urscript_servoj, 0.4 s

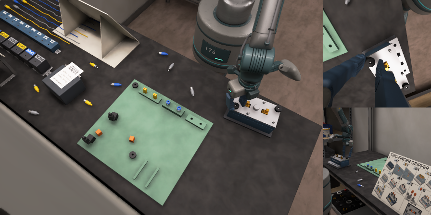R joints -24 28 116 11 39 -35, 444 215 95, -10 9 -99, -76 63 13, 31. Torso joints 220. Base. Camera 948 195 810, -41 -27 -87, -53 85 -1
servoj([-0.4154, 0.4915, 2.0313, 0.1912, 0.6803, -0.6127])
rq_move(167)
set_torso([0.220])
set_base([0.000, 0.000, 0.0000])

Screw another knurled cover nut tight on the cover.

servoj([-0.4450, 0.5145, 1.9938, 0.0274, 0.7658, -1.3963])
rq_move(161)
